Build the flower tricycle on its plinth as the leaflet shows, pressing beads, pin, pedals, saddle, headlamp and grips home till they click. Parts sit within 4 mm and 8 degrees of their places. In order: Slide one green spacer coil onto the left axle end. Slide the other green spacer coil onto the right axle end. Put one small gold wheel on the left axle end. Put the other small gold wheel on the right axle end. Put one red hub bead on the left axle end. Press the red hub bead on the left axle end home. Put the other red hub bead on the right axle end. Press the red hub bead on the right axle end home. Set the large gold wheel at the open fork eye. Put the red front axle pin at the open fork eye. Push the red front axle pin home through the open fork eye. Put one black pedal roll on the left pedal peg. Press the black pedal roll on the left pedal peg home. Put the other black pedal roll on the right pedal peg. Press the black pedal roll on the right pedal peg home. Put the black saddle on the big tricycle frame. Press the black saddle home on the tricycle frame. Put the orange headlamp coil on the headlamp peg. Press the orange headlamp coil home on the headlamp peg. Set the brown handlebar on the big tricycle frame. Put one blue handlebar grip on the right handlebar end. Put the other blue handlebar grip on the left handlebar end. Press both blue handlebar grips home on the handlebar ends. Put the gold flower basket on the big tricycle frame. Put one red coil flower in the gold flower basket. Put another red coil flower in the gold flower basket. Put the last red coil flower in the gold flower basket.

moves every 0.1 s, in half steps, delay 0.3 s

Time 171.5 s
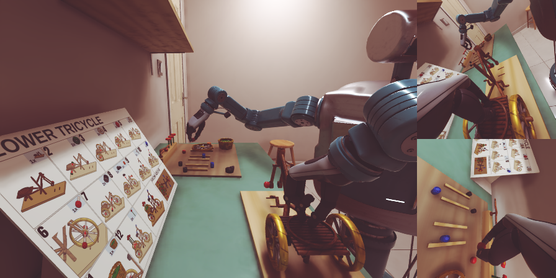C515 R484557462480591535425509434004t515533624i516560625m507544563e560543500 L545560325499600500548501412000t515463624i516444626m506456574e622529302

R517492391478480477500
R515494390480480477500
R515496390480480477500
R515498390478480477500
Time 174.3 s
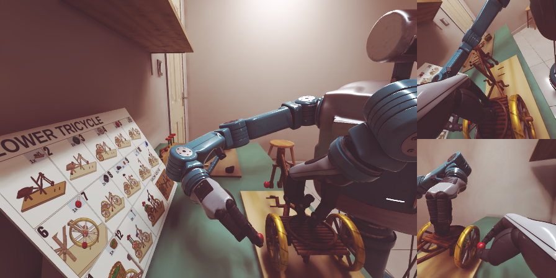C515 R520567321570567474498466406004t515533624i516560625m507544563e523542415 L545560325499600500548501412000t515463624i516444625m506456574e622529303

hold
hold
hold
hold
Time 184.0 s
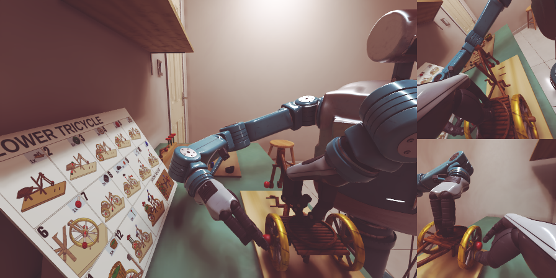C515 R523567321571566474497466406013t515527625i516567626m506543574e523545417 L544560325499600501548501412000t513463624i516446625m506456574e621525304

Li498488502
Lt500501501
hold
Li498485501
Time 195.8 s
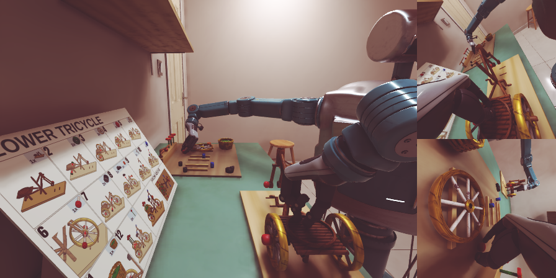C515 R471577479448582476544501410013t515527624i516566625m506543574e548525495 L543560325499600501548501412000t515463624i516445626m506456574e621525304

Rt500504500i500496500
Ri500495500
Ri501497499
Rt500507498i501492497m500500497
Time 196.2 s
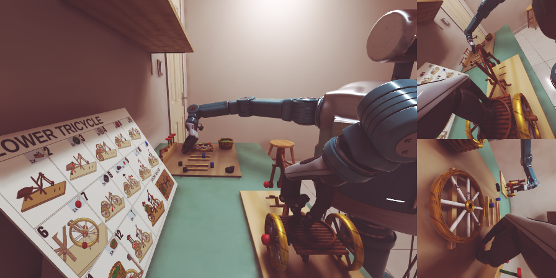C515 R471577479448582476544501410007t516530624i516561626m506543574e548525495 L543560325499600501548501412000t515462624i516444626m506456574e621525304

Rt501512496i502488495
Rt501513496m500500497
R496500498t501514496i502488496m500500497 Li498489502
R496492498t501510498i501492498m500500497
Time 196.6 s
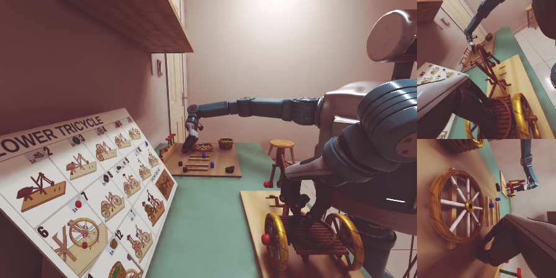C515 R471577479448582476544501410006t515531625i516559625m506543573e548525495 L543560325499600501548501412000t515462624i516443626m506456574e621525304

R499482497t501506498i501495499m500500497
R503472497501498498500m500500497
R519464493502494496500m500500497
R537462486506488492500t501506499m500500497
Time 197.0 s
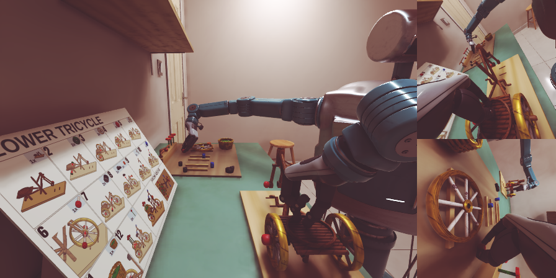C515 R471574479448582476544501410005t515531624i516559625m507544569e549525495 L543560325499600500548501412000t515462624i516443625m506456574e621524304

R559468481510480487500
R578476474512474483500t501507499m500501499
R586480465512470483500
R585482453514468484500t502508498i501492498m500501499 Li498490502
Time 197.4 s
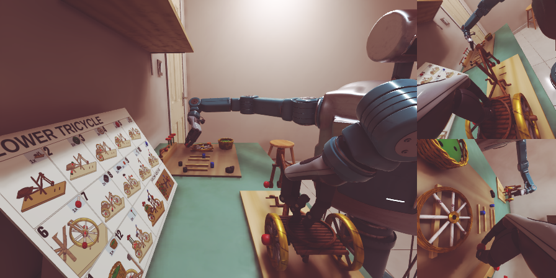C515 R477567477453585475549502413006t515531624i516559625m507544566e552523498 L543560325499600500548501412000t515462624i516443625m506456574e621524304

R579484437515468487500t502509497i501491497m500500498 Lt504504501
R573486421515468491500t501511497i501490497m500500498
R563488410513470495500t501512496i501488496
R554488401514470498500t501513496i502487496
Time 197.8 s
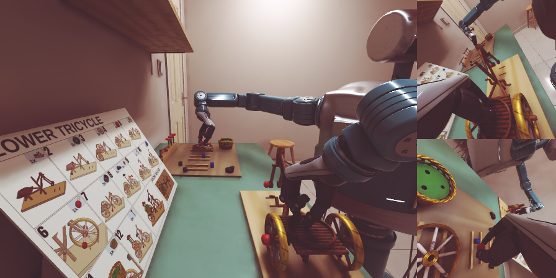C515 R496563469468591476567504426006t515531624i516559626m507545565e560520502 L543560325499600500548501412000t515462624i516443625m506456574e621524304

R544486395513472501500 Li498490503
R535484389511476505500
R528484385510480507500
R524484386511480509500
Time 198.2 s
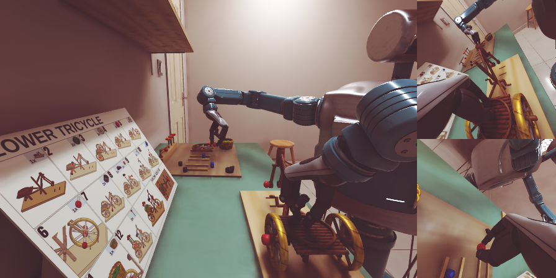C515 R509560451474594480581510442005t515532624i516559626m507545563e562517503 L543560325499600500548501412000t515463624i516443625m506456574e621524304

R526482386512480512500 Lt502502501i498488502
R527482387511482514500
R531480389510482516500
R532480391511482518500 Li498488501
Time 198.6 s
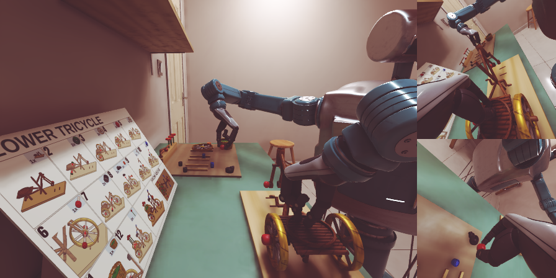C515 R516555425469594485588522459005t515532624i516559626m507545563e547519494 L543560325499600501548501412000t516464625i516445626m506456574e621525304

R541480396511482520500 Lt501502500i498488501
R553480403512482523500e433508388
R564482413510482527500
R576484420511480529500
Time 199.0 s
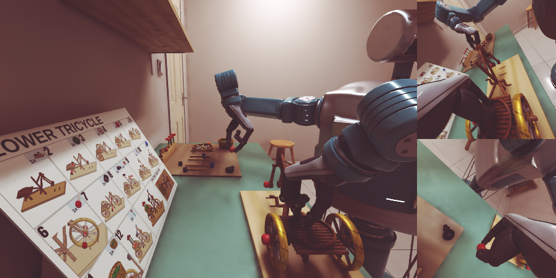C515 R522551405460591488589535471005t515532624i516559626m507545563e534522480 L543560325499600501548501412000t516463624i516443626m506456574e621525304

R585490429511480529500e467476366
R588494437508478530500t502511497i502489496e483456369 Lt500502501
R589500444506478531500t502513496i502487495e501430377 Li498490503
R586508447506478531500e515418381
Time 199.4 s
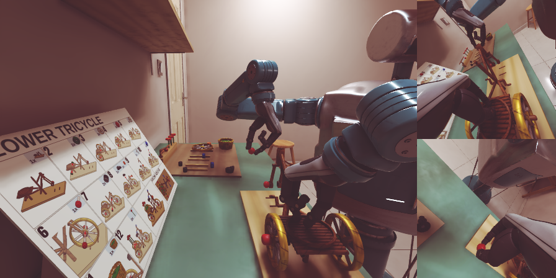C515 R539546385442580489581557489005t515532624i516559626m507545563e519521447 L543560325499600501548501413000t516462624i516443625m506456574e621524304

R578514445504478530500e530420382 Li498491503
R568520439502478529500e545434378 Lt499502501
R560524431501478531500e555450375
R554528426501478531500e567452381 Lt499501501
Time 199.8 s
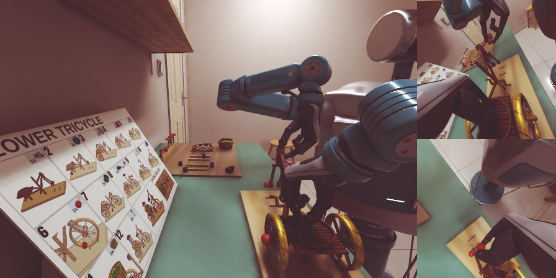C515 R555546375428567483568574502005t515532624i516559625m507545563e520509427 L543560325499600501548501413000t516463624i516443625m506456574e621525304

R544532419499478530500e574462395
R533534414498476532500
R521528430498480523500 Lt498502500
R510516463499490511500
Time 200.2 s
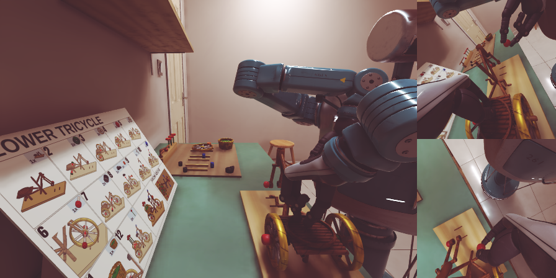C515 R567550360417548471547587512005t515532624i516559625m507545563e532497401 L543560325499600501549501413000t516462625i516444626m506456574e621525304

hold
Rt502511497i502490497
Rt501507498i501494498 Li499489501
R497506492500498500500t501505499i501495499 Li498489501
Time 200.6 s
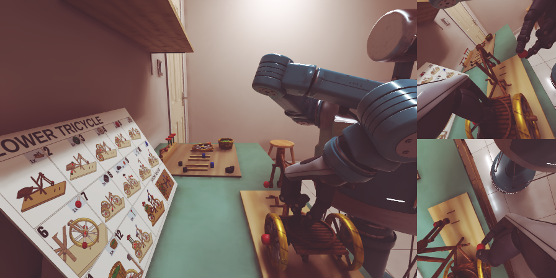C515 R572554348414536463532593516005t515532624i516559625m507545563e544496386 L543560325499600501549501413000t516463624i516444626m506456574e621524304

R500520456499490513500m500500501 Lt497502500
R504536418499482526500i501494498
R505546401499480530500t501507499i501493498e552554434
R500548403497480530500t501508498i501492497e537580442
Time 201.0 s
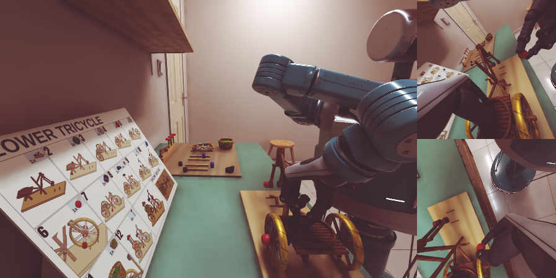C515 R572555347415535461531594516006t516531624i516560626m507545563e544496386 L543560325499600501549501413000t516462624i516442625m506456574e621524304

R490546421497482525500t501510497i501491497e520584461 Li499492502
R481540441498486519500t501511497i501490497m500500499e505572480
R477530468499492511500t502512496i502489496e494552495
R478522486500496504500t502513496i502487496e488532503 Lt496502501
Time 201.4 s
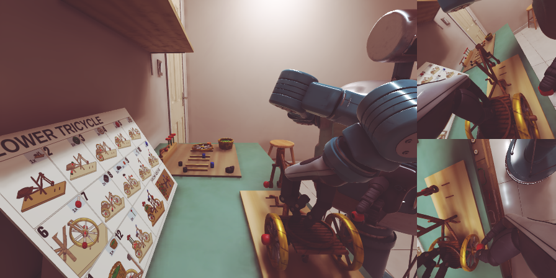C515 R572564325415514449506598518006t516531624i516559625m507545564e554510372 L543560325499600501549501413000t516462624i516442625m506456574e621525304

R485512495t502511497i502489496e489516506 Li499492503
Rt501507498i501493498
Rt500505498i500495498 Li499493503
Rm500500501
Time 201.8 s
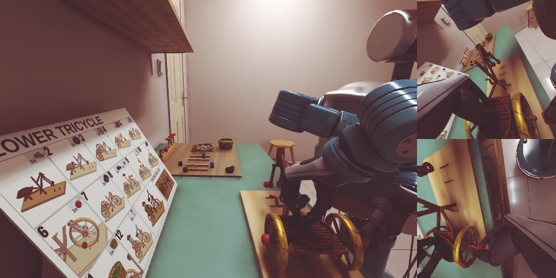C515 R569568321417510445500598518005t516532624i516559626m507545563e552518372 L543560325499600501549501413000t516462624i516443625m506456574e621525304

R496502498500500500500
Rt501506499m500500502
Li498489501
Li498489500
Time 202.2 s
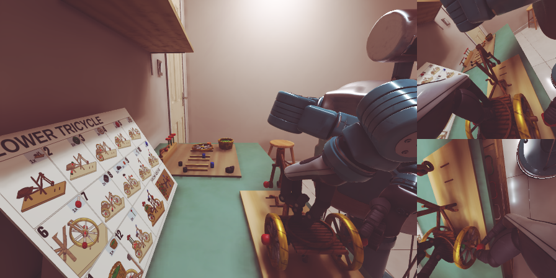C515 R569568321417510445500598518006t516531624i516559625m507545564e552518372 L543560325499600501549501413000t515463625i516445626m506456574e621525304

Li499489500
hold
Li499490500
R499504497e508484497 Li499492501
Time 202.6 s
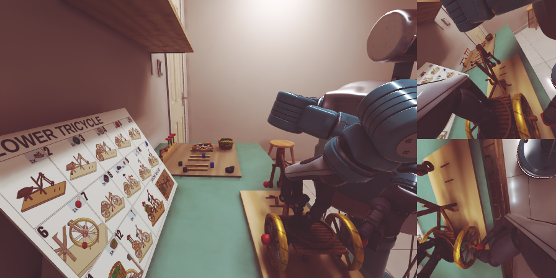C515 R569568321417510445500598517006t516531624i516559625m507545565e552518372 L543560325499600501549502413000t514463624i516445626m506456574e621525304

Re518454495 Lt499504501
Re528430495 Li499494502
Rt500507498i501493498e537424497 Lt499505501i499495502
Re542426499 Lt499506502
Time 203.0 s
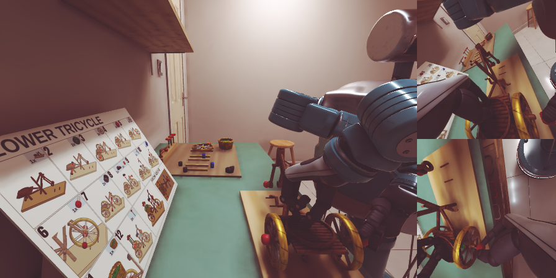C515 R569568321417510445500598517006t516531624i516560625m507545565e553517372 L543560325499600500549500413000t514460624i516441624m506456574e621524304

Rt500508498i501492498m500500499e548430500 Lt500505502i499495503
Rt501509498i502491498e556434502 Lt500505502
Rt501510497i502489497m500500498e560440503 Li499495502
Ri501490497e547458504
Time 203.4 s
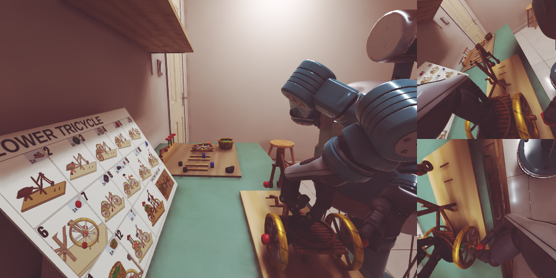C515 R569568321417509445500599517006t516532624i516560625m507545565e560502371 L543560325499600500549500413000t514461624i516442625m506456574e621524304

Rt501511497i501489496
Rt501507499i501493498 Lt501505501
R496502498t501505499i501495498
Rm500500501
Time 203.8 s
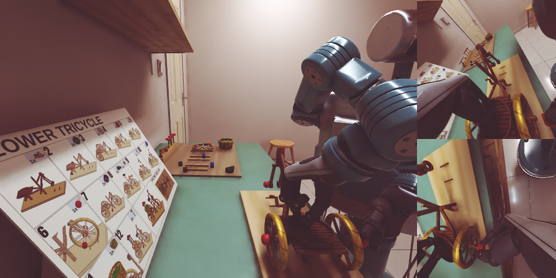C515 R569568321417509445500599517005t515532624i516559626m507545563e572490371 L543560325499600500549501413000t514462624i516444626m506456574e621525304

Rt501506498 Li499493502
Rm500500502
R496502500e489508499 Lt502504501
R491502500501502498500e484508501
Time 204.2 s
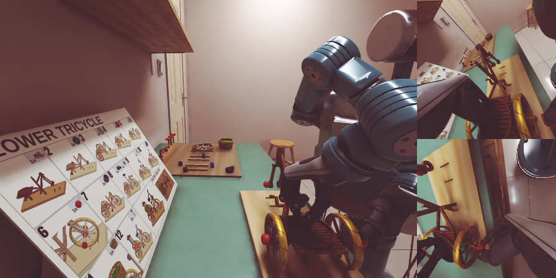C515 R569568321417510445500598517006t516531625i516559625m507545564e572489371 L543560325499600500548501413000t514463624i516444625m506456574e621525304

R488504501e482512501
R488502501500502500500e479512502 Li499492502
R488502501e478516501
R489502499e479514502
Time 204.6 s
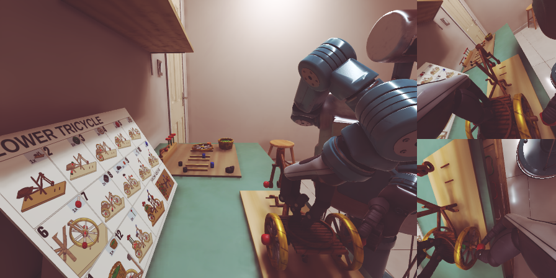C515 R568568321416511446501598518006t516531624i516560625m507545565e569491372 L543560325499600501548501413000t514463624i516445625m506456574e621525304

R490502498e481512502 Lt502503501i498491502
Re486508502
R494502499 Lt503503501
hold
